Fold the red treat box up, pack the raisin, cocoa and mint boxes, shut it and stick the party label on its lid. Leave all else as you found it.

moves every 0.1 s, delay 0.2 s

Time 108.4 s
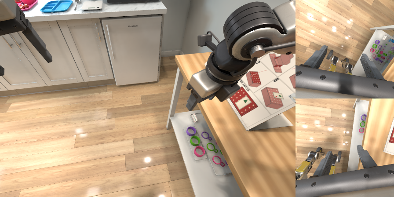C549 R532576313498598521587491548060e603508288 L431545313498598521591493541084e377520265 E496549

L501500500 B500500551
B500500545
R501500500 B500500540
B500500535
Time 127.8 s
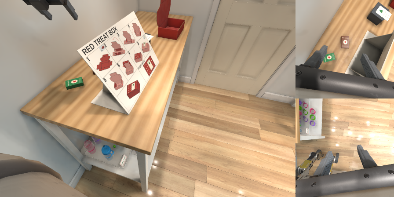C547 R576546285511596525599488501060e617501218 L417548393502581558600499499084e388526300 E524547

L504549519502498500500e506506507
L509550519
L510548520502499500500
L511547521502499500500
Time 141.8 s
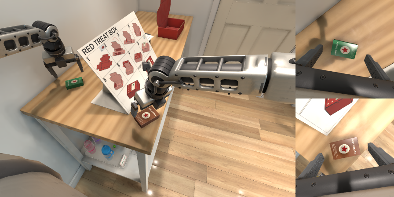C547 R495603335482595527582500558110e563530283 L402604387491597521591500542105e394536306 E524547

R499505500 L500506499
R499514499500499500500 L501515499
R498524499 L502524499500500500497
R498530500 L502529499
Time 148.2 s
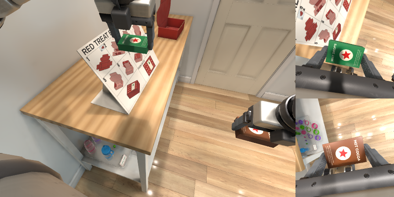C547 R567584299510595531595500470088e615511238 L491547339508595532597501474079e419518322 E524547

L522508480498504500500
L511504489
L503501497499501500500
L500500500
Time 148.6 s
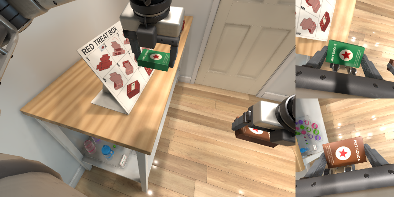C547 R567584299510595531595500470088e615511238 L501551330509595528595500469079e427518325 E524547

hold
E498500
E482500
E453501
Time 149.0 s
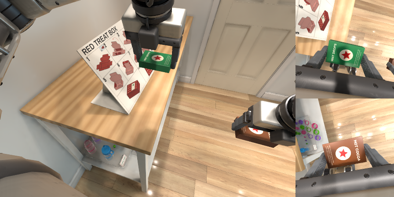C547 R567584299510595531595500470088e615511238 L502551330509596528595500468079e428518326 E524547

E422502
E404503
E408503
E432503
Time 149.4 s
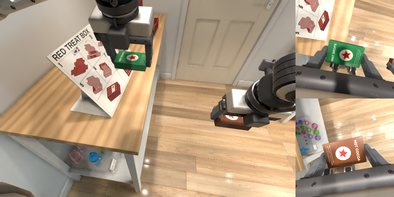C547 R551584312503595532600500491088e611511263 L480551328503596529599500489079e409518309 E512547

hold
hold
hold
hold
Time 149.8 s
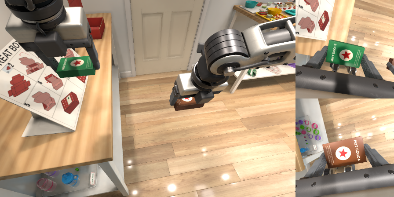C548 R526584324494595532598500519088e597511294 L453551320495596529598500517079e391518282 E495548

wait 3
B500500497
B500500489
B500500478
B500500468
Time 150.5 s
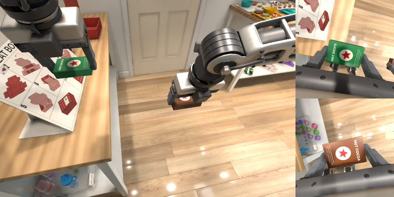C548 R525584325494595532598500520088e596511295 L453551320495596529598500518079e390518281 E495548

R501500500 L501500500 B500500458
B500500449
L501500500 B500500441
R501499499 B500500435
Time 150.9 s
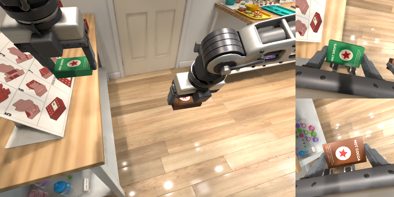C548 R525584325494595532598500520088e598511293 L453551320495596529598500518079e392518283 E495548

L501499500 B500500429
R501500500 B500500425
B500500422
R500500500500501500500 L500500500 B500500421
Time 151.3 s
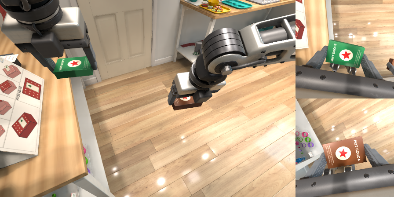C548 R525584324494595532598500520088e597511295 L453551320495596529598500518079e391518281 E495548

B500500422
B500500424
B500500427
B500500431
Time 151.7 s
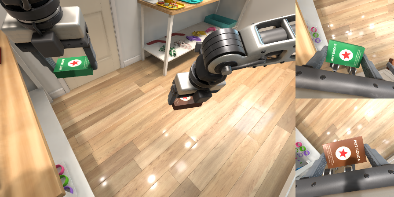C548 R526584324494595532598500519088e599511292 L453551320495596529598500518079e392518284 E495548

B500500437
B500500445
B500500453
B500500462
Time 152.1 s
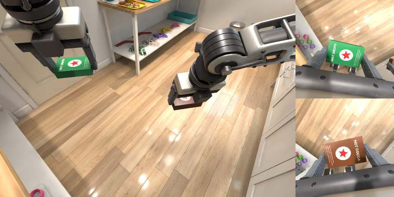C548 R525584324494595532598500519088e597511295 L453551320494596529598500518079e390518281 E495548

R499500500 L499500500 B500500472
B500500483
R499500500500499500500 L498500499
B504500502
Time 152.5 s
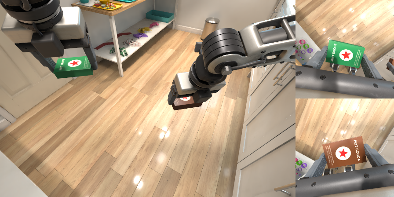C548 R525584324494595532598500519088e597511294 L453551320494596529598500518079e391518281 E495548

B510500510
R499500501 B518500516
B525501523
B532501529
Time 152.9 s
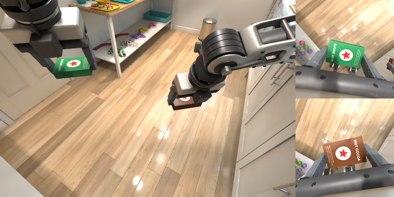C548 R525584325493594532598500520088e596511297 L452551320494596529598500518079e389518281 E495548

R499500501 B538501535
B544501540
B550502545
B555503549
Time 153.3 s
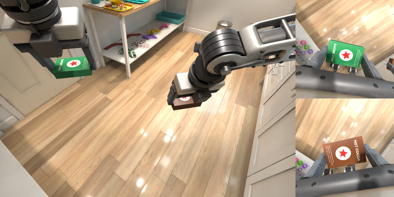C548 R525584325493594532598500520088e595511299 L452551320495596529598500518079e389518281 E495548

B560503554
L499500500 B563503558
B566504561
L499500500 B569504562
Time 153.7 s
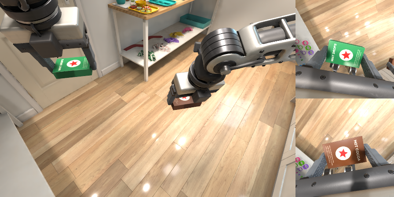C548 R525584325493595532598500520088e596511295 L452551320495596529598500518079e390518281 E495548

B571504564
B571504565
B571505565
B571505565
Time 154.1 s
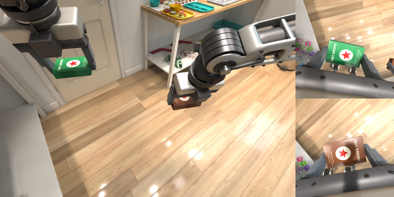C548 R525584325493595532598500520088e596511295 L452551320495596529598500518079e390518280 E495548

B570504564
B568503562
B565503559
B561504556
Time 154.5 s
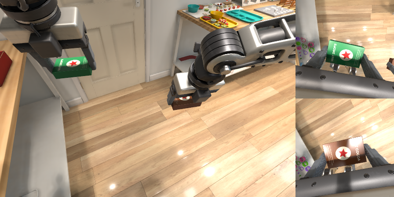C548 R525584325494595532598500520088e596511295 L452551320495596529598500518079e390518280 E495548

B557503552
B552502548
B547502543
B542502538
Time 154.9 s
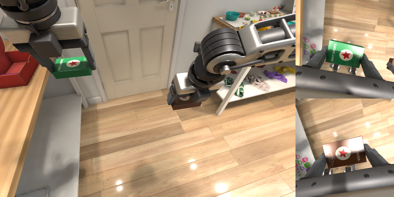C548 R525584325494595532598500520088e595511299 L452551320495596529598500518079e389518281 E495548

B536501532
B529500526
L501499499 B521500520
L501499499 B514500514
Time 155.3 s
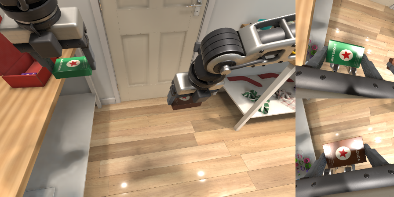C548 R525584324494595532598500520088e596511297 L452551320495596529598500518079e390518280 E495548

R501499499 L501499499 B507500507
B504500501
B507500499
L500500500 B514500500
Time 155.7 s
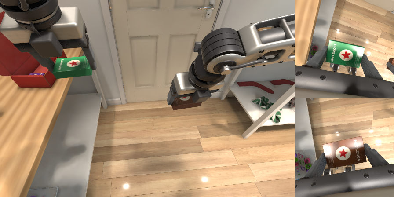C548 R525584325494595532598500520088e597511295 L453551320495596529598500518079e390518280 E495548

B523500500
B531500500
B537500500
B543500500
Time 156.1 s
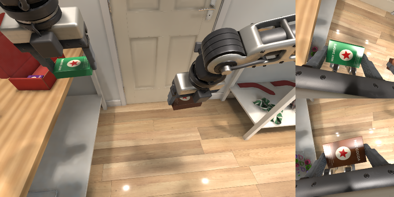C548 R525584325493594532598500520088e597511297 L453550320495596529598500518079e390518283 E495548

B548500500
B554500500
B558500500
B562500500
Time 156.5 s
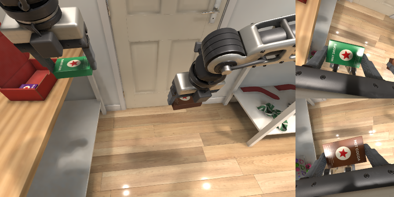C548 R525584325493594532598500520088e597511295 L453551320495596529598500518079e390518281 E495548

B566500500
B569500500
B570500500
B571500500
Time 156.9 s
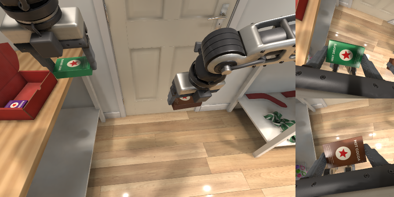C548 R525584325493595532598500520088e596511299 L453551320495596529598500518079e390518285 E495548

B571500500
B571500500
B569500500
B567500499
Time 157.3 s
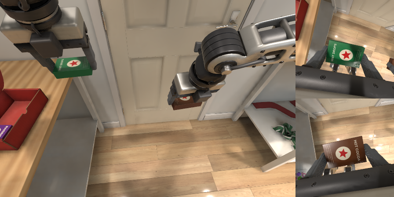C548 R525584325493595532598500520088e596511299 L453551320495596529598500518079e390518284 E495548

B564500499
B561500500
B557500500
B552500500
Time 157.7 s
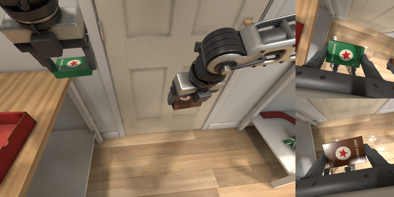C548 R525584325493595532598500520088e596511298 L453551320495596529598500518079e390518284 E495548

B546500500
B540500500
B534500500
B527500500
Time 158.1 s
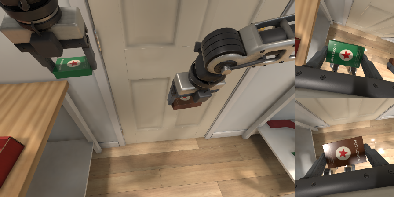C548 R525584325493595532598500520088e597511294 L453551320495596528598500518079e390518280 E495548

B520500500
B513500500
hold
B501500503
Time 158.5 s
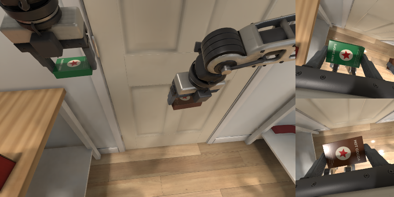C548 R525584325493595532598500520088e597511295 L453551320495596528598500518079e390518281 E495548

B500500509
B501500517
B503500525
R499500500 L499500500 B503500532
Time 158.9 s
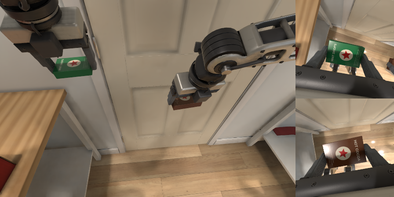C548 R525584325493595532598500520088e596511295 L453551320495596529598500518079e390518281 E495548

B504500538
B504500544
B504500550
R499500500 B505501556
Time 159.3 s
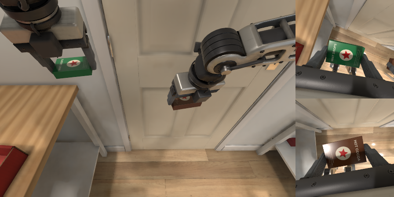C548 R525584325493595532598500520088e596511295 L452551320495596529598500518079e390518280 E495548

B505501562
L499500500 B505500567
B506500571
B506500574
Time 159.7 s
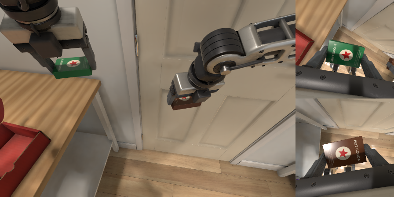C548 R525584325493595532598500520088e596511295 L452551320495596529598500518079e390518280 E495548

B506501577
L499500500500499500500 B507501580
R499499500 B507500582
B507500583
